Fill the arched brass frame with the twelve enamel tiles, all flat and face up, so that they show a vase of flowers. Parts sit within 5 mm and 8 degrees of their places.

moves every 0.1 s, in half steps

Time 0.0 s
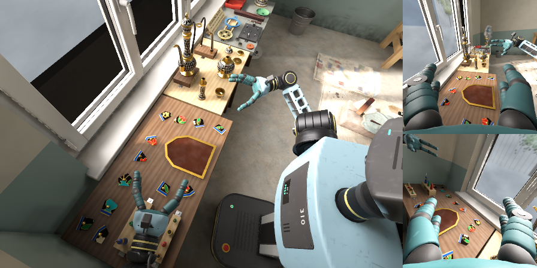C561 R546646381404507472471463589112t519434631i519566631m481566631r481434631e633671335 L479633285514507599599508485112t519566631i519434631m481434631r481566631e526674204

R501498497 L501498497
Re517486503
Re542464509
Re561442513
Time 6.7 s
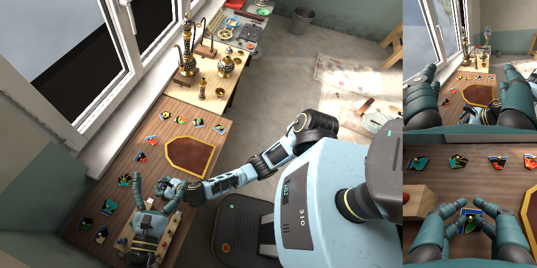C561 R468709301433569530541500591008t519488631i519512631m481514631r481487631e574683315 L479633284514507599599508485112t519566631i519434631m481434631r481566631e526674204

Rt500505500i500494500m500495500r500506500
Rt500506500i500494500m500499500r500503500
Rt500505500i500494500m500500499r500501499
R501502502t500503498i500496498m500493497r500507497
Rt500506496i500490494m500486494r500514494
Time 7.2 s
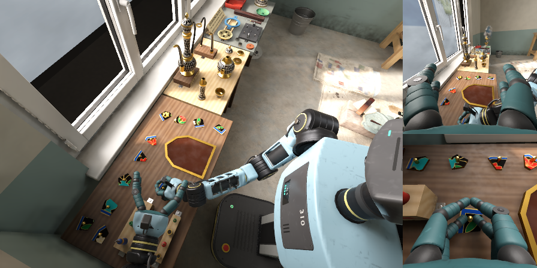C561 R468709301433568530541500591000t519494631i519507632m481513631r481488631e574683315 L479633284514507599599508485112t519566631i519434631m481434631r481566631e526674204

Rt500501498i500496497m500493498r500508497
Rt500501499i500497498r500507498
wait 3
R501500502
R501496502
R501490502
R503482501
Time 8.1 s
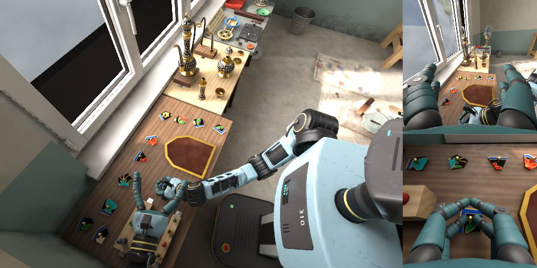C561 R468709301434569530541500591000t519493630i519507630m481512632r481488632e574683315 L479633285514507599599508485112t519566631i519434631m481434631r481566631e526674204

R503474501
R503470501
R503470501
R502474499
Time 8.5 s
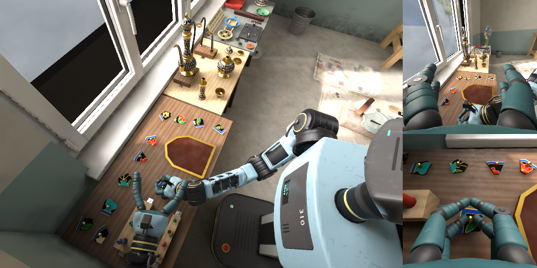C561 R468704301434569530540500591000t519493630i519507630m481512632r481489632e574682315 L479632284514507599599508485112t519566631i519434631m481434631r481566631e526674204

R502482499
hold
hold
hold
hold
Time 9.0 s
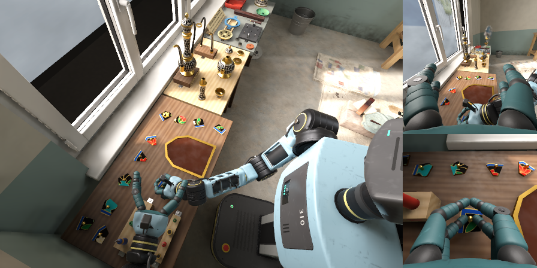C561 R468703301434569530541500591000t519493630i519507630m481512632r481489632e573682314 L479632284514507599599508485112t519566631i519434631m481434631r481566631e526674204

R506488504500496500500e500502513
R511480506500488500500
R518478511500478500500
R526484514500470500500
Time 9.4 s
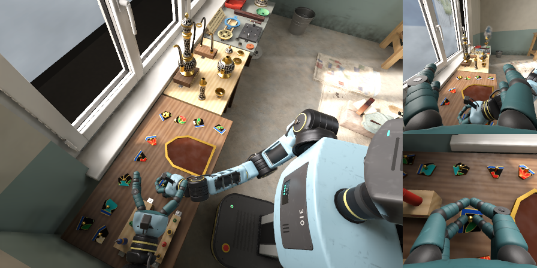C561 R470700302432569525534500594000t519493630i519507630m481512632r481489632e574683317 L479633284514507599599508485112t519566631i519434631m481434631r481566631e526674204

R533486518498462501500
R536486521498456501500
R540488523500452500500
R540490523501450502500
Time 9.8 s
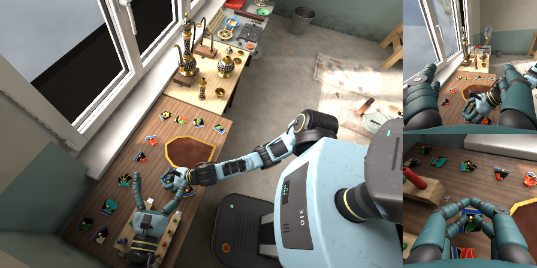C561 R475699305428569507510500600000t519493630i519507630m481513632r481489632e582685327 L479632285514507599599508485112t519566631i519434631m481434631r481566631e526674204

R541490523501450502500e540492590
R541492523500450500500e535484594
R541492521500450500500e531478596
R541492521500450500500
